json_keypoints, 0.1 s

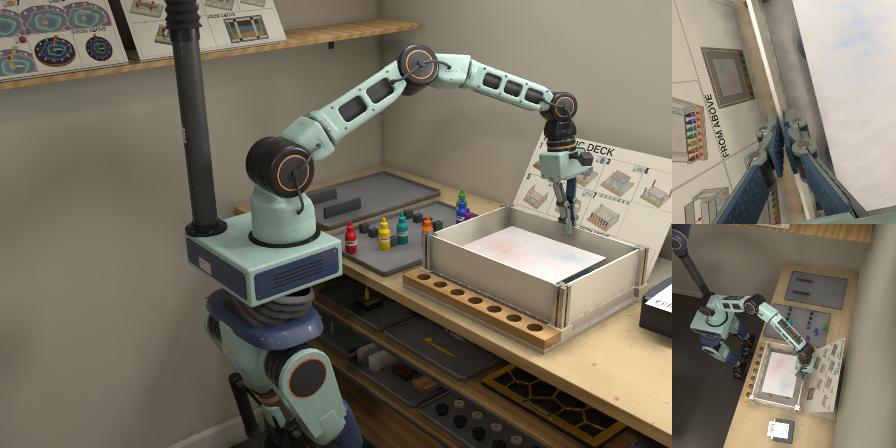R 657 -240 976, 0 -20 -98, -100 -2 0, 3. Base. Camera -726 -1227 1647, 55 75 -37, 80 -60 -4
{"arm": {"points": [657.0, -216.2, 1093.5, 668.7, -239.4, 975.7, 645.7, -239.8, 975.8]}, "base": [0.0, 0.0, 0.000]}

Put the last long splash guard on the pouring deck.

{"arm": {"points": [656.9, -216.2, 1093.5, 681.6, -239.1, 975.7, 632.7, -240.1, 975.8]}}
